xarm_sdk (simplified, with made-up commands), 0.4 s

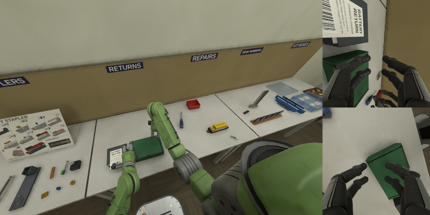R 510 -108 139, 2 0 -100, -90 44 -1, 41, tips 19 -29 146, 18 28 147, -18 28 147, -18 -28 147. L 458 84 150, 88 1 -47, 47 1 88, 26, tips 18 21 147, 18 -21 147, -18 -20 147, -18 21 147. Base. Camera 113 -24 810, 68 -20 -71, -28 -96 0
right.set_servo_cartesian([509.9, -108.2, 139.2, -179.2, 0.6, -116.1])
right.set_gripper_position(275)
right.move_thumb(18.8, -28.5, 146.4)
right.move_index(18.4, 28.3, 146.8)
right.move_middle(-18.4, 28.0, 146.8)
right.move_ring(-18.4, -28.2, 146.7)
left.set_servo_cartesian([458.2, 84.1, 149.5, 118.1, 0.1, 90.9])
left.set_gripper_position(176)
left.move_thumb(18.4, 21.2, 146.9)
left.move_index(18.4, -20.9, 146.6)
left.move_middle(-18.4, -20.5, 146.5)
left.move_ring(-18.4, 20.7, 146.6)
base.move(0.0, 0.0, 0.0)

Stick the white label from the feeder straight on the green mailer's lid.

right.set_servo_cartesian([507.9, -106.7, 140.5, -179.0, 0.6, -116.1])
right.set_gripper_position(274)
right.move_index(18.4, 28.6, 146.9)
right.move_middle(-18.4, 28.3, 146.9)
right.move_ring(-18.4, -28.5, 146.7)
left.set_servo_cartesian([390.7, 133.0, 118.3, 118.1, 0.2, 91.1])
left.set_gripper_position(178)
left.move_thumb(18.4, 21.4, 146.9)
left.move_index(18.4, -21.2, 146.7)
left.move_middle(-18.4, -20.8, 146.6)
left.move_ring(-18.4, 20.7, 146.5)
base.move(-0.2, 0.1, 0.0)
